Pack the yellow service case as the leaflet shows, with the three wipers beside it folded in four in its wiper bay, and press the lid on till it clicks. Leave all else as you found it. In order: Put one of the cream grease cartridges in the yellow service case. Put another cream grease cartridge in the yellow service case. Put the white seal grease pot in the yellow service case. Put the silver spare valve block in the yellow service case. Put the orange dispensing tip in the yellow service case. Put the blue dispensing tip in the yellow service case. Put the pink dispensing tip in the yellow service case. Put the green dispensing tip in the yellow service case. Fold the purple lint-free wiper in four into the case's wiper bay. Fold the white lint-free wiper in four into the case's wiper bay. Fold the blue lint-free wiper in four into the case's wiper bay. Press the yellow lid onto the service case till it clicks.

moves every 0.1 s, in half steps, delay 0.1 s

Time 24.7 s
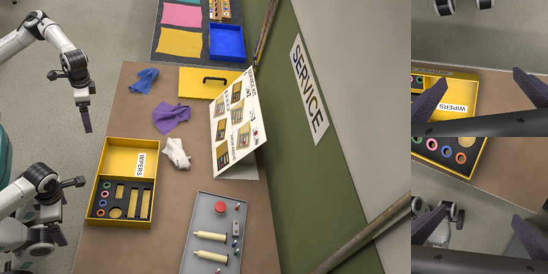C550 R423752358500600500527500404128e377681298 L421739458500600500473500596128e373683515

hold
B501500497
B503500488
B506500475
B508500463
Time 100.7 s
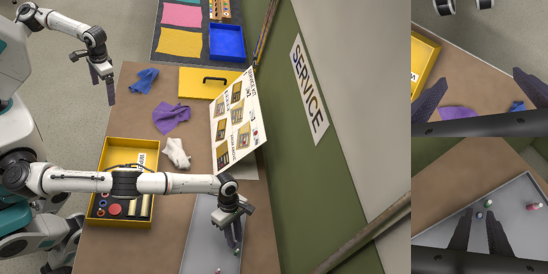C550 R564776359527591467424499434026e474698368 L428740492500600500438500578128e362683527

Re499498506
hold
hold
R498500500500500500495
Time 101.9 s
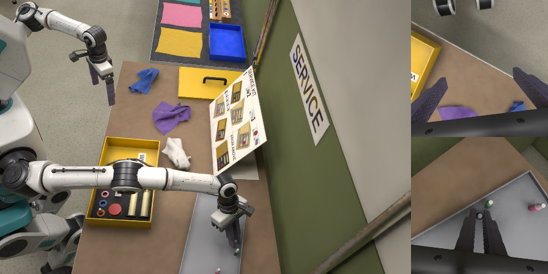C550 R565776359528590468425500434013e474697371 L428740492500600500438500578128e362683527

hold
R500500500500500500496
R500500500500500500504
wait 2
R500488500
R500474500
R494452501500502500500
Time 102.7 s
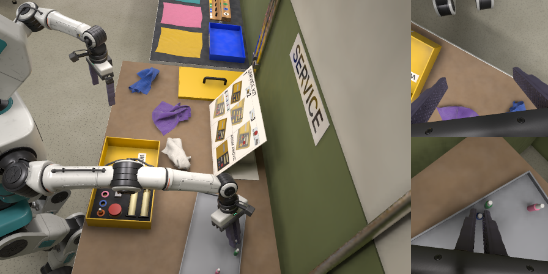C550 R565774359528590468425500434013e473696370 L428740492500600500438500578128e362683527

R486440505
R461446511500506502500e476442478
R436460515500510502500e467434461
R422470515500512502500e462438449
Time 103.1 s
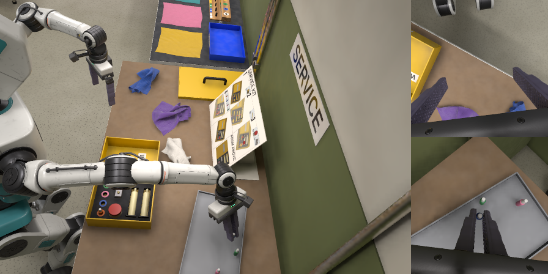C550 R559764360527591467422500437013e470688368 L428740493500600500438500578128e362683527

R418474519500514500500e465452443
R416478521500516500500e468466447
R416484521500516502500e472478451
R416492523500516502500e475480466
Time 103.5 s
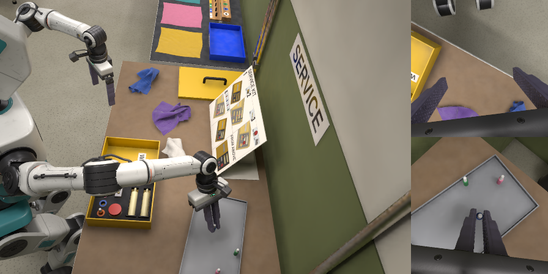C550 R539758365524590464416501446013e461675354 L428740492500600500438500578128e362683527

R414498521500518502500
R412500520500520502500e478482478
R412502520502520502500e484492475
R412502520502520502500e483490482
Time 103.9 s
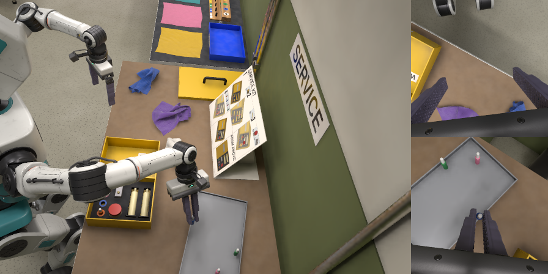C550 R523757369519590462410501456013e456671350 L428739493500600500438500578128e362683527

R412502522500520502500e483486488
R412500522500520502500e491498483
R414500523500520502500e491500483
R414502521502520502500e489492493
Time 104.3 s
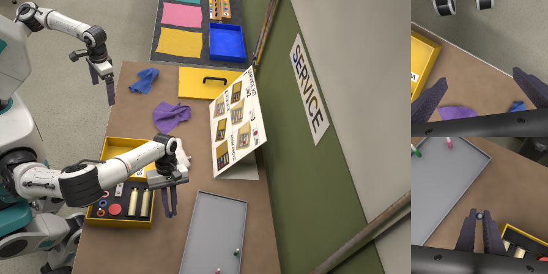C550 R501757375513590459404501472013e452669345 L428740492500600500438500578128e362683527

R412502520500518502500
R412502522500518502500e494494497
R414502523500520502500e501506492
R414500521502520502500
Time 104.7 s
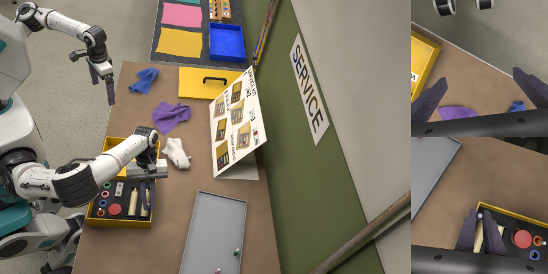C550 R485757379508590458401501483013e451667345 L428739492500600500438500578128e362683527

R412500522502520502500
R412500522500520502500e504500504
R414502523500520502500e507502507
R416502523500520502500e507502509
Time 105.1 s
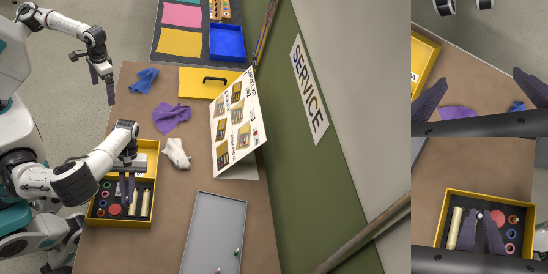C550 R466757384502590457400501498013e450667345 L428739492500600500438500578128e362683527

R414502523500518502500e509502513
R420508521502518502500e511504515
R430518518502516502500e519510518
R455540512500510502500e526518522
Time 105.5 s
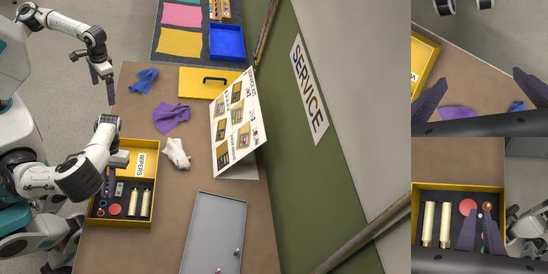C550 R446759389495590458401501512013e453667349 L428739492500600500438500578128e362683527

R481560506e528520527
R496554504e529526517
R500536502502500500500e528532502
R500518500
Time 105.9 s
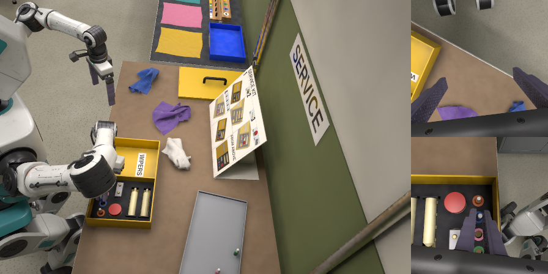C550 R444770390494590458401500514013e459673353 L428739492500600500438500578128e362683527

hold
hold
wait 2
R502502500
R502504500
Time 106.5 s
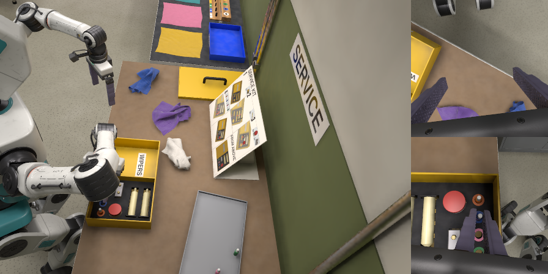C550 R444770390494591458401500514013e459674353 L428740492500600500438500578128e362683527

R500508500
R500510500
R500512500
R500512500
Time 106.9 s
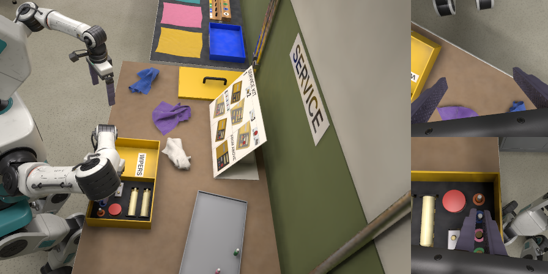C550 R444773390494590458401500514013e460674354 L428740492500600500438500578128e362683527

R500512500
R500512500
R500510500
R500508500
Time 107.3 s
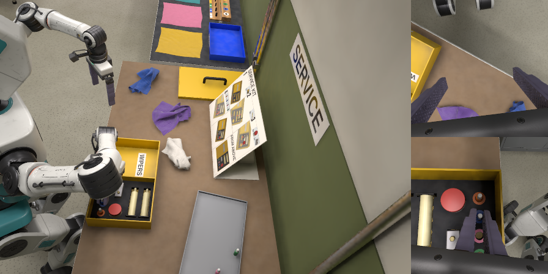C550 R444775390494591458401500514013e461675355 L428740492500600500438500578128e362683527

hold
R500502500
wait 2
R500500500500500500510
R500500500500500500507
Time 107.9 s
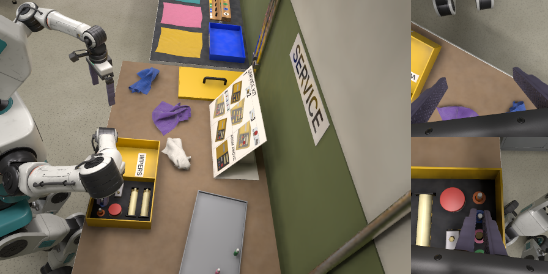C550 R444776390494591458401500514013e461675356 L428740492500600500438500578128e362683527

hold
hold
hold
hold
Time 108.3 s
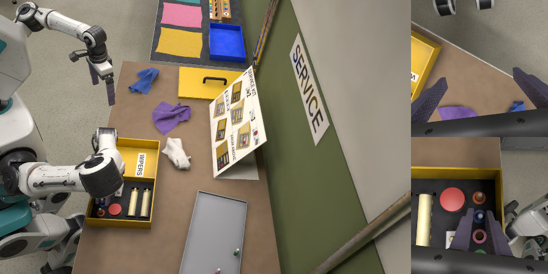C550 R444776390494591458401500514020e461675356 L428740492500600500438500578128e362683527

hold
hold
R500488500
R500472500
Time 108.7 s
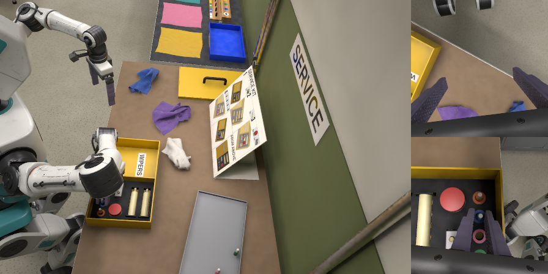C550 R444775390494591458401500514020e461675355 L428740492500600500438500578128e362683527

R504450498
R510436495500496500500
R534448483502486502500
R559468469502476502500
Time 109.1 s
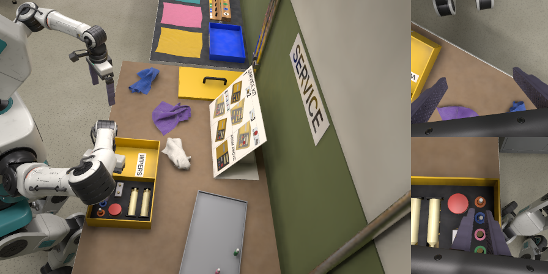C550 R447763388496591459400500509020e456673347 L428740493500600500438500578128e362683527

R574484460502472502500e494544431
R578488459502470502500
R576494458502466502500
R576500460502466502503e488542449
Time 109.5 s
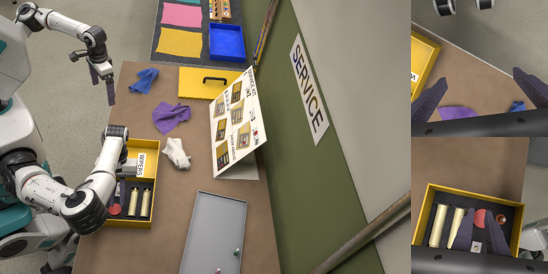C550 R463761379503592461401497487020e455684332 L428740492500600500438500578128e362683527

R574502462504466502500e480528454
R574502462504466500504e475518462
R573502464502466500500e477512468
R576502462502466500500e478510474
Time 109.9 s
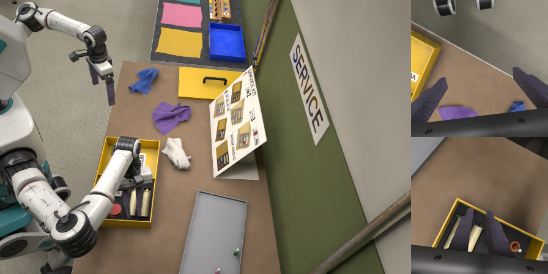C550 R477761372509593465406496466024e451688325 L428740492500600500438500578128e362683527

R576502462502466500500e481522470
R574502462504466502500e482524472
R572502462504466502503e484522477
R573500464502466500500
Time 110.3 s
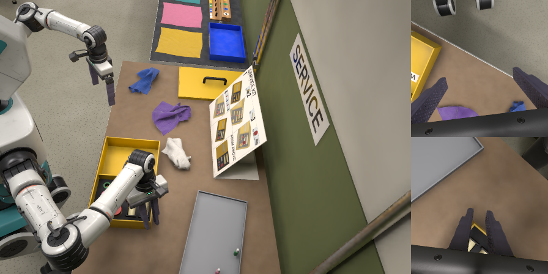C550 R495761363516595472420496441027e446694317 L428739492500600500438500578128e362683527

R573502464502466500500
R571502464504466500500
R571500464504466500500
R571500464502466502503
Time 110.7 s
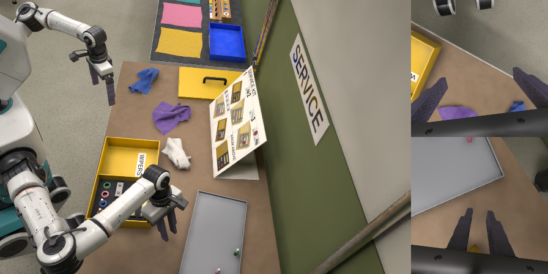C550 R510761355521596480437497422027e444697315 L428740492500600500438500578128e362683527

R571502464502468502500
R571502464504468500500
R571502464502472500500
R571504464502478500500
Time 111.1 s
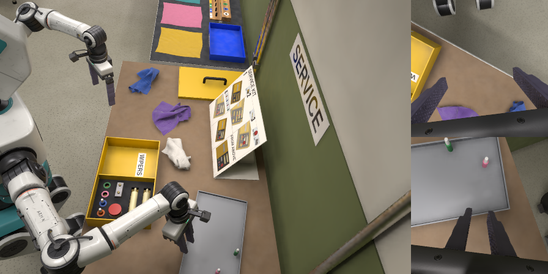C550 R526762347523597488457499410030e447702315 L428739492500600500438500578128e362683527

R567508464502482500500e526498522
R565506464500484500500
R565504468500484500500
R569510468502484500500
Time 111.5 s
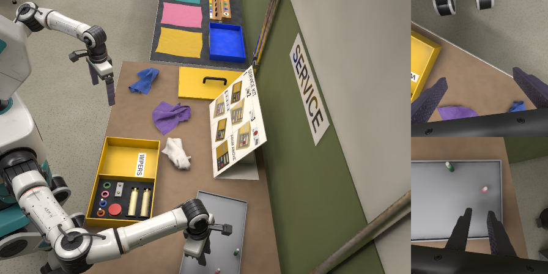C550 R540764339522597492468499405030e453699322 L428739492500600500438500578128e362683527

R563524471502486498500
R542546484500490498500
R523558494
R512550499
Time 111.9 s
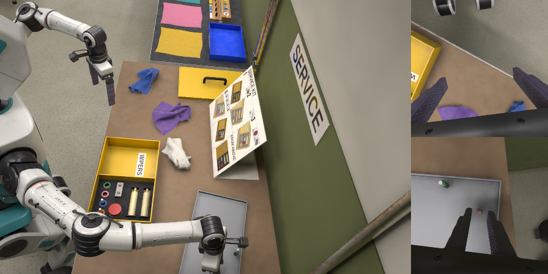C550 R549771334523597494476500403030e458698329 L428740492500600500438500578128e362683527

R504530500
R500512500
R500504500
hold
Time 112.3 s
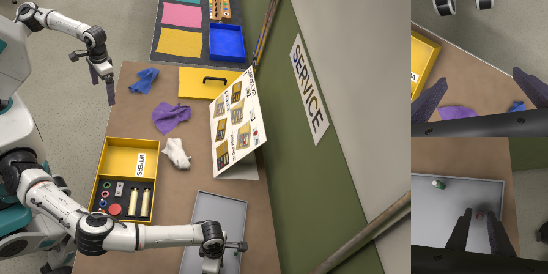C550 R550777334523597494475500403030e460700330 L428739492500600500438500578128e362683527

hold
R500498502500500500495
hold
R500500500
R500500500500500500495
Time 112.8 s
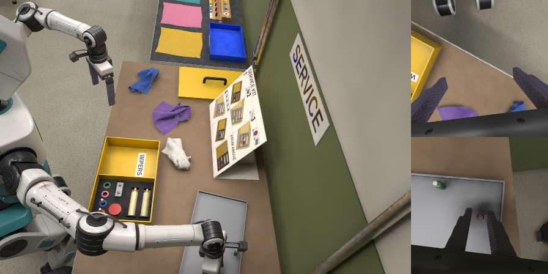C550 R550776335523597494475500403025e460700330 L428740492500600500438500578128e362683527

R500500500
R500500500500500500495
hold
R500500500500500500495
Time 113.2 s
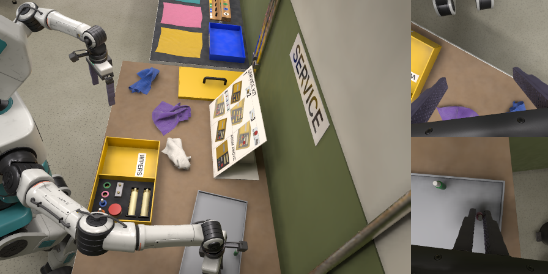C550 R550776334523597494476500403016e460700330 L428740492500600500438500578128e362683527

hold
R500500500500500500496
hold
R500500500500500500496
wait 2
R500488500
R500472500
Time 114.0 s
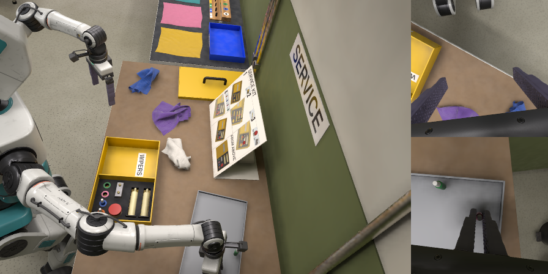C550 R550776334523597494475500403013e460699330 L428740492500600500438500578128e362683527

R496452502500502500500
R487440507500504500500
R466446521500512500500
R443462533500518502500
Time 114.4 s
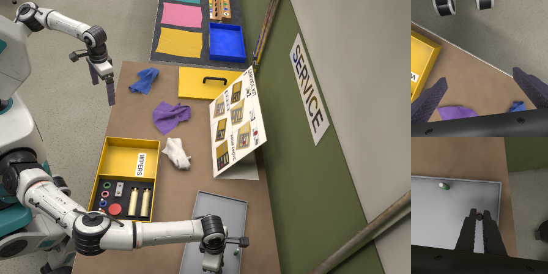C550 R548765336524597494473500404013e457696327 L428740492500600500438500578128e362683527

R432472540500522502500e466512457
R428474542500524502500e471516463
R428480542500526502500e476516472
R426484542500528502500
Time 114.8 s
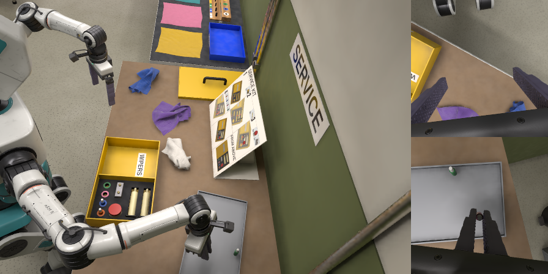C550 R534759345523597490457500410013e450699319 L428740492500600500438500578128e362683527

R428492540500530502500
R428498540500532502500
R428504540502534502500
R428502540502534502500
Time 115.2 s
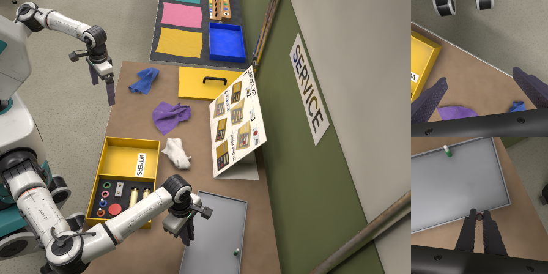C550 R518757354520597484438500422013e447699316 L428740492500600500438500578128e362683527

R428502542500532502500
R430502542500532502500
R430502542502534502500
R430500542502534502500
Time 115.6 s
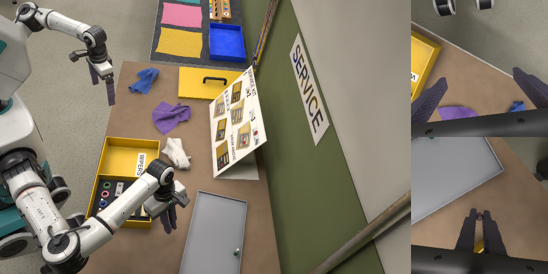C550 R503758363515597480421500439013e447696317 L428740492500600500438500578128e362683527

R430500540502532500500
R430500542502532500500
R430500542502534502500
R430500542500534502500
